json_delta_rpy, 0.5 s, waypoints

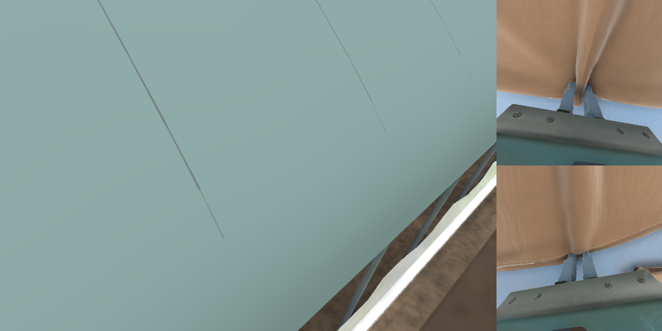R 469 168 14, 0 6 -100, 98 20 1, 12. L 470 413 17, 1 0 -100, -100 -1 -1, 17. Base. Camera 1309 -625 1065, -58 48 -66, 63 78 2

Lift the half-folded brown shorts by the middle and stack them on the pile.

{"right": {"position": {"x": 0.0, "y": 0.1, "z": -4.0}, "rotation": {"roll": -0.4, "pitch": 0.1, "yaw": 0.0}, "grip": 0.05}, "left": {"position": {"x": -0.1, "y": 1.3, "z": -2.9}, "rotation": {"roll": 0.1, "pitch": -0.1, "yaw": 0.0}, "grip": 0.07}, "base": {"forward": 0.0, "left": -0.2, "turn_left": 0.0}}
